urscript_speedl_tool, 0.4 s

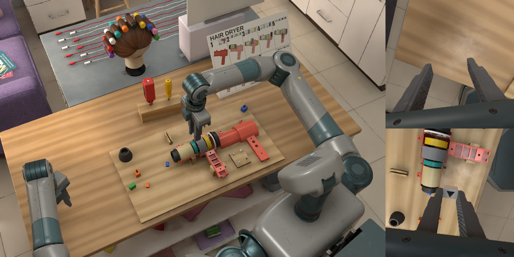R 11 1250 895, -1 100 0, 49 1 -87, 25. L -448 1322 623, 0 100 0, 54 0 84, 63. Base. Camera 1502, 0 80 59, 100 0 0

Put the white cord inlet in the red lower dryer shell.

speedl(in_tool([0.031, 0.054, 0.000, -0.02, 0.01, -0.71]), a=5) # right
rq_move(218) # right
speedl(in_tool([0.000, 0.000, 0.000, 0.00, 0.00, 0.00]), a=5) # left
rq_move(130) # left
set_base([0.000, 0.000, 0.000])
